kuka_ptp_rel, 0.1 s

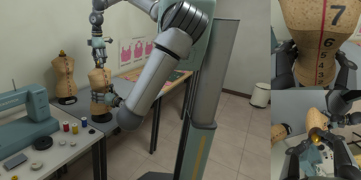R joints 120 38 -117 121 -72 16 35, 455 -183 381, -1 0 -100, -71 71 0, 17, tips 0 -17 144, 23 11 145, 0 18 147, -23 77 145. L joints 27 13 -104 84 54 -8 123, 442 -181 186, 74 -67 -4, -67 -74 0, 100, tips 0 62 145, 23 -60 147, 0 -55 148, -23 -60 147. Torso joints 860. Base. Camera 183 822 674, 4 -91 -41, -100 -7 5

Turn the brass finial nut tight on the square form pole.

R: PTP_REL {A1 0.73, A2 -0.25, A3 -1.27, A4 0.17, A5 0.98, A6 0.03, A7 9.55}
R: GRIP(2.5)
L: PTP_REL {A1 -0.10, A2 -0.08, A3 -0.01, A4 -0.33, A5 0.03, A6 0.21, A7 0.15}
L: GRIP(85.3)
SET_torso({t1 1.6})
